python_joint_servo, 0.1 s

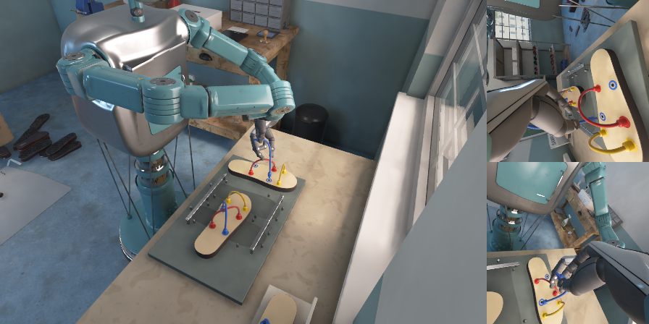R joints 103 10 -101 58 137 -80 -86, 506 -10 239, 0 0 -100, -61 80 0, 1, tips 15 36 124, 16 58 126, 6 45 63. L joints 60 35 -63 92 97 -52 -106, 517 40 133, 53 -41 -74, 61 79 0, 9, tips 15 -30 124, 16 -64 126, 7 -44 74. Torso joints 295. Base. Camera 806 -745 817, -33 68 -65, 89 46 3
right.servo_j([1.794, 0.178, -1.754, 1.005, 2.383, -1.398, -1.499])
right.gripper.move(0.001)
right.move_thumb(0.015, 0.036, 0.124)
right.move_index(0.016, 0.058, 0.126)
right.move_middle(0.006, 0.045, 0.063)
left.servo_j([1.050, 0.604, -1.107, 1.607, 1.701, -0.915, -1.843])
left.gripper.move(0.009)
left.move_thumb(0.015, -0.030, 0.124)
left.move_index(0.016, -0.064, 0.126)
left.move_middle(0.007, -0.044, 0.074)
torso.move(0.295)
base.move(0.000, 0.000, 0.000)

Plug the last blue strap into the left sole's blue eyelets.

right.gripper.move(0.000)
right.move_thumb(0.016, 0.044, 0.122)
right.move_index(0.017, 0.049, 0.123)
left.move_thumb(0.015, -0.029, 0.124)
left.move_index(0.015, -0.064, 0.125)
left.move_middle(0.007, -0.043, 0.074)
